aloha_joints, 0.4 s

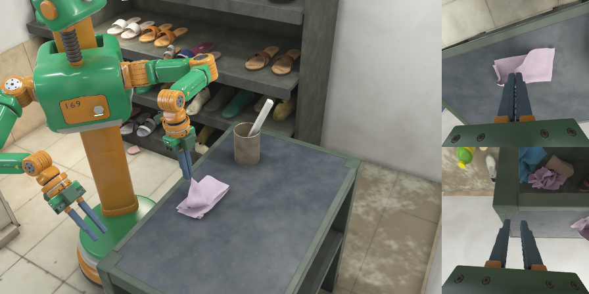R joints 66 30 -67 95 55 -57 23, 503 -1 56, 54 49 -68, -64 77 5, 18. L joints 114 57 -105 101 96 -90 75, 392 253 92, 12 7 -99, -55 83 -1, 1. Torso joints 547. Camera 1278 155 877, -77 17 -62, 25 97 -4
[1.993, 1.000, -1.837, 1.755, 1.670, -1.576, 1.312, 0.02, 1.147, 0.517, -1.161, 1.656, 0.960, -0.995, 0.407, 0.23, 0.547]

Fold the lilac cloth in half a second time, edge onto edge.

[1.980, 0.988, -1.839, 1.738, 1.663, -1.565, 1.307, 0.00, 1.147, 0.517, -1.161, 1.656, 0.960, -0.995, 0.407, 0.23, 0.547]
